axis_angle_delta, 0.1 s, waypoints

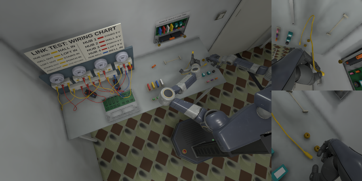R 596 -238 41, 4 -2 -100, 94 35 3, 13, tips 17 27 106, 18 67 108, 6 43 74, -10 40 66, -22 39 59. L 606 17 300, 91 -41 3, 8 25 97, 0, tips 15 -38 125, 16 -56 125, 6 -44 68, -10 -41 60, -21 -41 54. Base. Camera 57 663 1474, 34 -10 -93, -34 -94 -3

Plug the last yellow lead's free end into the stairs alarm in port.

right position: 1.3 1.3 -1.9; rotation: -0.18 -0.45 0.88 16.3; gripper: 1.4; thumb: 0.0 0.0 0.0; index: 0.0 0.0 0.0; middle: 0.0 0.0 0.0; ring: 0.0 0.0 0.0; little: 0.1 0.0 -0.2
left position: 0.0 0.0 0.0; gripper: 0.0; thumb: 0.1 -0.7 -0.2; index: 0.1 0.6 -0.2; middle: 0.0 0.0 -0.1; ring: 0.0 0.0 0.0; little: 0.1 0.0 0.0
base: 0.0 -0.1 0.0
